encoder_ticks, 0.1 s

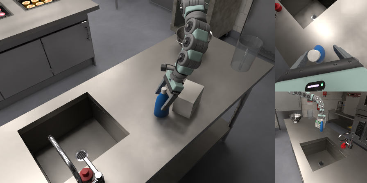R joints -21 25 -16 -2 -34 -23 89, 681 382 1024, 38 -19 -91, -44 -90 1, 98. Torso joints 524. Base. Camera 1213 884 1822, -43 -55 -72, -79 61 0
1809,2338,1871,2028,1663,1786,3056,98,524,0,0,2048

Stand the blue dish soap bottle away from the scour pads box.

1809,2338,1871,2028,1663,1786,3055,58,524,0,0,2048
